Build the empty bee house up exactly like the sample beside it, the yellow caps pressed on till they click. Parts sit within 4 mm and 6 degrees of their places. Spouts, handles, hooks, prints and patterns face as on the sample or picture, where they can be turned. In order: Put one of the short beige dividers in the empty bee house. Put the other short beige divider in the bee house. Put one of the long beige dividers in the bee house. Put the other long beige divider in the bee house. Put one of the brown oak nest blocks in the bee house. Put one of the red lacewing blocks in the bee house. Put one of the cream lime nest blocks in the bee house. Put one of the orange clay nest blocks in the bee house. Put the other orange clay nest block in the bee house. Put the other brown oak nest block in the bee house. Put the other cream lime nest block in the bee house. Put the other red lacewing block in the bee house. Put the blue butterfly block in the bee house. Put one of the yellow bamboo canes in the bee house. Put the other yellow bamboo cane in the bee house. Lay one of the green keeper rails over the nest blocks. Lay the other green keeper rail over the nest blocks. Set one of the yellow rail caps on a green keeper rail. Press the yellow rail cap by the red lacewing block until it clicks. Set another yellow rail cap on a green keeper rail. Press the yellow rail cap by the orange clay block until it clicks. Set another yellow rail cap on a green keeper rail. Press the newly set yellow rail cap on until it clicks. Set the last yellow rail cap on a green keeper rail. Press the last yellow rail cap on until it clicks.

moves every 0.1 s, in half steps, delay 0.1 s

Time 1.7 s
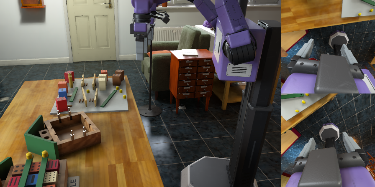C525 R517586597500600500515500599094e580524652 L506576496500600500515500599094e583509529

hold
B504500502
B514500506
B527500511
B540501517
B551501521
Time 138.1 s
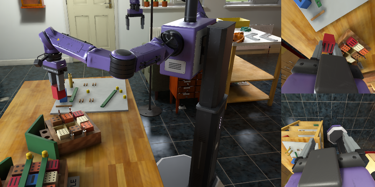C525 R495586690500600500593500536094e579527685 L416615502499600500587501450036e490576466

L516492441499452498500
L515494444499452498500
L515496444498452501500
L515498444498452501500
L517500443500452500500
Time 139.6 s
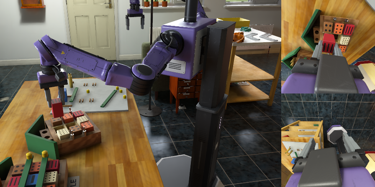C525 R495586690500600500593500536094e579527685 L426616462500600500588500548036e506587459

L504512484
L501506496500496500500
hold
hold
hold
L502510499
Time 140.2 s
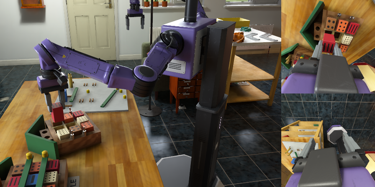C525 R495586690500600500593500536094e579527685 L427617460500600500585500552036e507588458

L502524499
L502542499
L500554500
L500556500e507526504
L500550500500500500500
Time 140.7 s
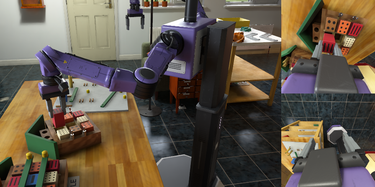C525 R495586690500600500593500536094e579527685 L427626460500600500586500552036e509591459

L500542500
L502540499
L502540499
L500540500
L500534500
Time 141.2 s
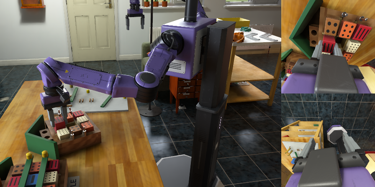C525 R495586690500600500593500536094e579527686 L427635460500600500586500552037e510594459

L500528500
hold
L500508500
hold
hold
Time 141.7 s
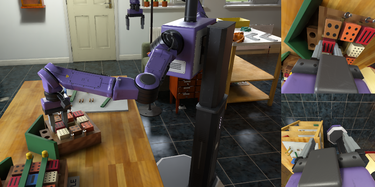C525 R495586690500600500593500536094e579527686 L427639460500600500586500552036e510595459

hold
L500498500500500500510
L500498500500500500507
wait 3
L500490500
L501478502
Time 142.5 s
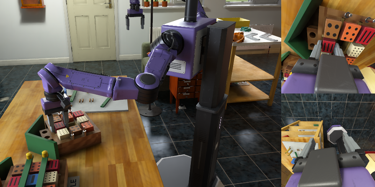C525 R495586690500600500593500536094e579527686 L427639460500600500586500552043e510595459

L499456511
L495442526500502500500
L486440558500504500500e475474501
L478450590500508500500e464468504
L472466614500510500500e455466509
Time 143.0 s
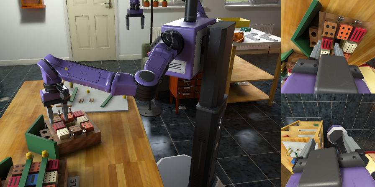C525 R495586690500600500593500536094e579527685 L426629466500600500586500551043e507590459

L469478625500512500508e449460512
L469486630500514500500e443458518
L469492630502514499500
L467496630502516499500
L467500630502516499500
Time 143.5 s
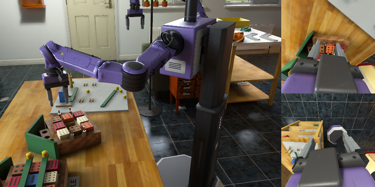C525 R495586690500600500593500536094e579527686 L419625492500600499591500542051e495581463

L467500630500516500500
L467500630502516501500
L467500630502514501500
L467500630502514501500
L469504625501512502500
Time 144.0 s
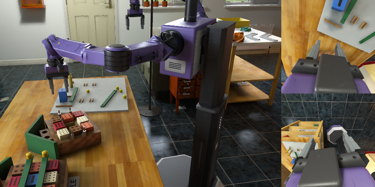C525 R495586690500600500593500536094e579527686 L412625520501600499595500532051e479566475

L471506617501512502500e443462577
L474510599502510501500
L479514579
L486516552502504501500
L492516529
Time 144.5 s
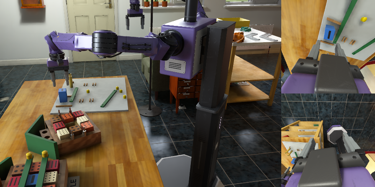C525 R495586690500600500593500536094e579527686 L406627541500600500597500525051e469560489

L496510514
hold
L498502501500500500500
hold
L500500500
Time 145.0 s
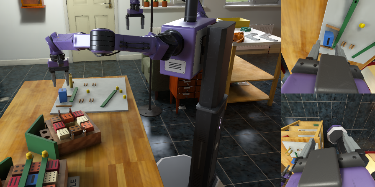C525 R495586690500600500593500536094e579527686 L405629544500600500597500524051e469560491

hold
L502504499
L501512498
L501524498
L501534498
L502536499
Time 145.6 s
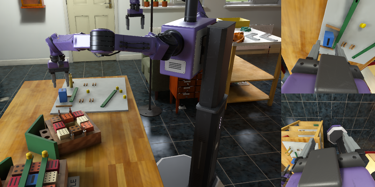C525 R495586690500600500593500536094e579527686 L405631544500600500597500524051e468561491

L502530499
L502520499
hold
hold
hold
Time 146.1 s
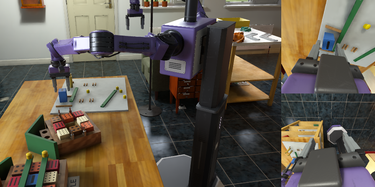C525 R495586690500600500593500536094e579527686 L406636544500600500597500524051e468562491

L500500500500500500460
L500500500500500500460
L500500500500500500460
L500500500500500500490
L500500500500500500490
L500500500500500500490
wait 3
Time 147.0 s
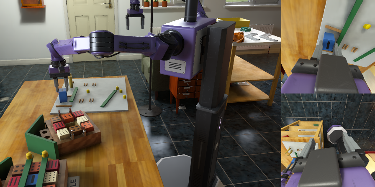C525 R495586690500600500593500536094e579527686 L406636544500600500597500524036e468562491

hold
L500490500
L500474500
L501448496
L505424488500498500500
L513406467500494500500e525490464
L523402443500492500500
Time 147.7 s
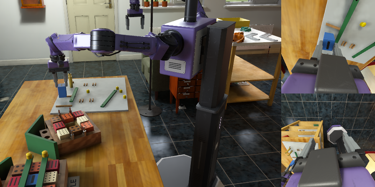C525 R495586690500600500593500536094e579527686 L406625542500600500597500525036e470559488

L534414415500490500500
L542432394499488498500
L547456380499486498500
L550474375499486498500
L551488373499486498500
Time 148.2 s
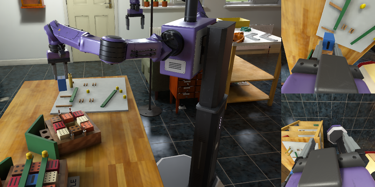C525 R495586690500600500593500536094e579527686 L415611520499600501594500534036e483567472

L553494372498484499500
L552498371498484499500
L552500371498484499500
L550502371499484498500
L550502371498486499500e571544473
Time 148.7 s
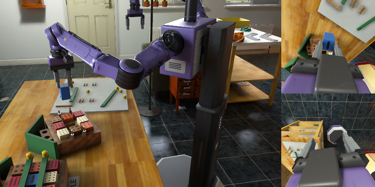C525 R495586690500600500593500536094e579527686 L426611493500600501590500544036e498586462

L549504374498488499500e573522473
L547506380498490499500e573504473
L542510399498490499500e562498478
L534512417e551496483
L522516446e537498490
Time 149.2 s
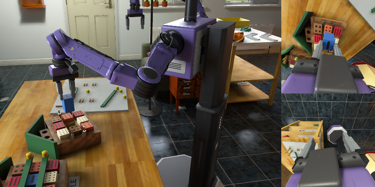C525 R495586690500600500593500536094e579527686 L435612470500600500586500551036e512589457

L513516467500498500500e526504495
L506512486e512504499
Le504500499
hold
hold
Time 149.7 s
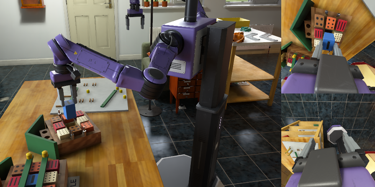C525 R495586690500600500593500536094e579527686 L437615466500600500586500552036e515589456

hold
hold
L500508500
L500520500
L500540500498498501500
L500552500
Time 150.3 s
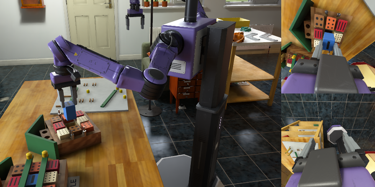C525 R495586690500600500593500536094e579527685 L437618466500600500586500552036e515590457

L499554498
L500548500500500500500
L500540500
L502538499e504524507
L502536499
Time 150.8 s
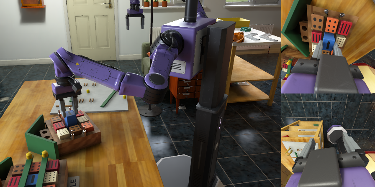C525 R495586690500600500593500536094e579527685 L437628466500600500585500552036e517595458

L500536500
L500532500
L500526500
hold
hold
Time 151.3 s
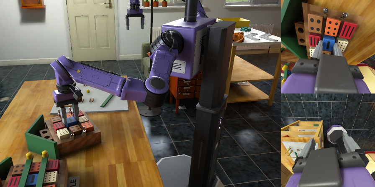C525 R495586690500600500593500536094e579527686 L437634466500600500585500552036e518598459

hold
L501500502
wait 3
L500500500500500500510
L500500500500500500508
hold
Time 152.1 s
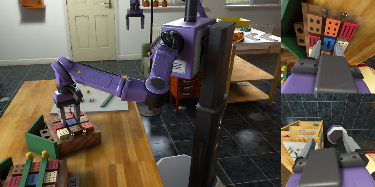C525 R495586690500600500593500536094e579527686 L437635466500600499585500552044e518598459

hold
L500494500
L500484500
L497470511
L492458531
L484456561500500500489
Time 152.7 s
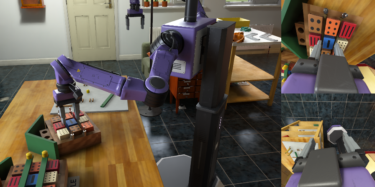C525 R495586690500600500593500536094e579527686 L436632467500600500585500552044e517596458

L477462592
L470472613500498500500e445464505
L467480626
L468488628500496500500
L469494630
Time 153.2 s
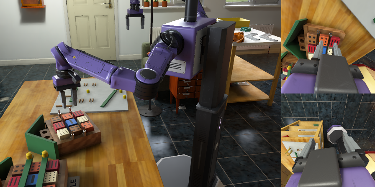C525 R495586690500600500593500536094e579527686 L431625487500600499585500553033e506587459

L467498630502496499500
L467500630
L467500630
L467500630502498501500
L465500631501496502500
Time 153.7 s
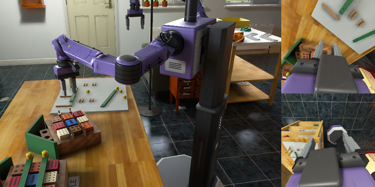C525 R495586690500600500593500536094e579527686 L424624515501600499584500555033e488574467

L465500631
L465500633
L465500633502498501500
L465500633502496501500
L465500631
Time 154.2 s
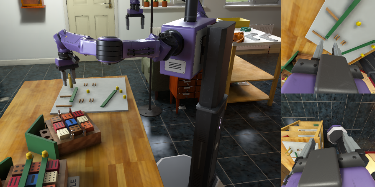C525 R495586690500600500593500536094e579527686 L416624543501600499582500557033e472561485

L465500631e445476612
L465500631502498501500
L466502628502498501500
L467502624
L471506610
